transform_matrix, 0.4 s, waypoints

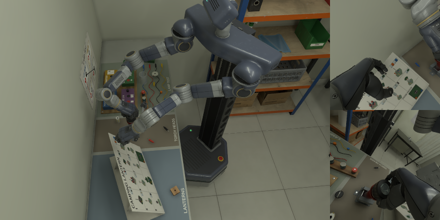R 489 -190 191, 0 0 -100, -75 66 0, 37, tips 15 12 125, 15 84 126, 7 44 74, -10 40 66, -21 39 60. L 615 -6 298, 0 0 -100, -79 61 0, 50, tips 15 -14 124, 24 -79 125, 6 -80 126, -10 -40 66, -21 -39 59. Base. Camera 871 578 1379, -38 -45 -81, -77 64 0
right matrix: -0.661 -0.750 -0.004 0.489 -0.750 0.661 0.000 -0.190 0.003 0.002 -1.000 0.191; gripper: 0.037; thumb: 0.015 0.012 0.125; index: 0.015 0.084 0.126; middle: 0.007 0.044 0.074; ring: -0.010 0.040 0.066; little: -0.021 0.039 0.060
left matrix: -0.615 -0.789 -0.001 0.615 -0.789 0.615 0.001 -0.006 0.000 0.002 -1.000 0.298; gripper: 0.050; thumb: 0.015 -0.014 0.124; index: 0.024 -0.079 0.125; middle: 0.006 -0.080 0.126; ring: -0.010 -0.040 0.066; little: -0.021 -0.039 0.059
base: 0.000 0.000 0.000

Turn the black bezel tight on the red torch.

right matrix: -0.706 -0.709 -0.005 0.489 -0.709 0.706 0.001 -0.190 0.003 0.004 -1.000 0.191; gripper: 0.020; thumb: 0.016 0.028 0.122; index: 0.016 0.064 0.123; middle: 0.007 0.044 0.071; ring: -0.010 0.040 0.063; little: -0.021 0.039 0.057
left matrix: -0.615 -0.789 0.008 0.614 -0.789 0.615 -0.005 -0.006 -0.001 -0.009 -1.000 0.298; middle: 0.006 -0.080 0.125; little: -0.021 -0.040 0.059
